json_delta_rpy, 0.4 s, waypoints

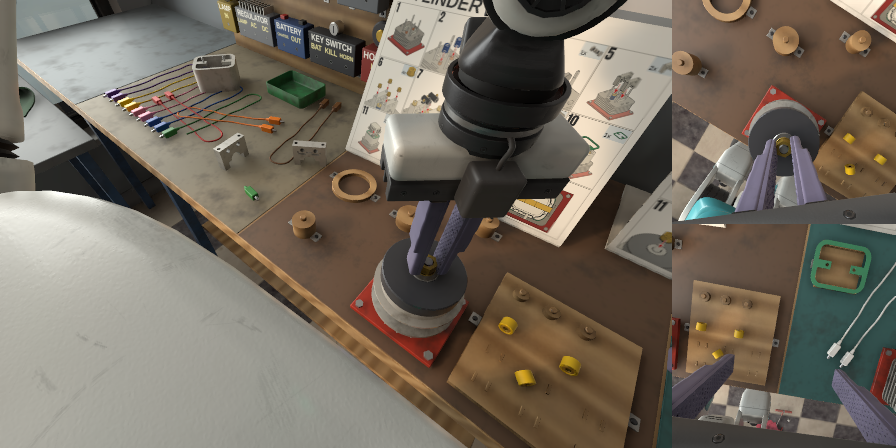R 362 -202 993, 0 0 -100, 0 -100 0, 128. L 338 79 967, 0 0 -100, 63 -77 0, 18. Base. Camera 130 47 1253, 50 39 -77, 61 -79 0

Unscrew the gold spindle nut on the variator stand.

{"right": {"position": {"x": 0.0, "y": 0.1, "z": -0.5}}, "left": {"position": {"x": -0.6, "y": 0.8, "z": -0.9}, "rotation": {"roll": 0.0, "pitch": -0.1, "yaw": 36.0}, "grip": 0.24}}
